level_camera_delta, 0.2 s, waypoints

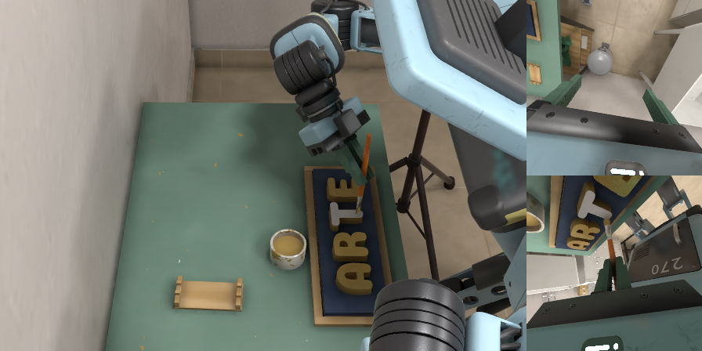R 184 881 819, 52 69 -50, 70 -1 71, 9. L 124 686 275, 0 100 0, 2 0 -100, 110. Base. Camera 1016, 1 73 68, 100 -2 0

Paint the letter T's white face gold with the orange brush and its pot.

R503505502501500499491 L500501499 B500500500
